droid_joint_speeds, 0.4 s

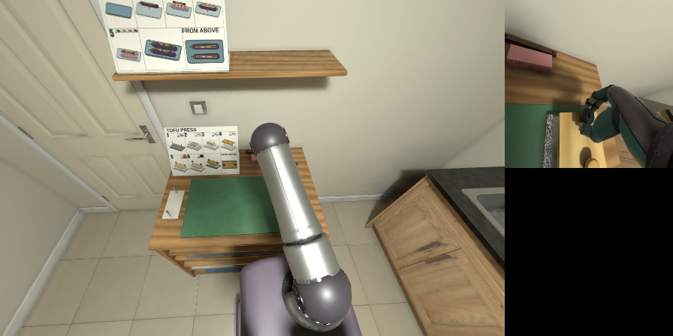R joints -15 67 -26 87 8 -1 34, 651 -66 116, -1 1 -100, 85 -52 -1, 25, tips 16 27 124, 25 67 126, 6 67 125, -10 41 57, -22 41 52. Torso joints 914. Base. Camera 21 151 934, 63 -3 -77, -5 -100 0

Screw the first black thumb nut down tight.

[-0.39, 0.65, -0.89, -0.85, 0.45, 1.87, 1.91, 0.89, 0.000, 0.000, 0.000, 0.000, 0.000, 0.000, 0.000, 0.000, 0.000, 0.000, 0.000, 0.000, -0.001, 0.002, -0.004, -0.001, 0.000, 0.000, 0.000]
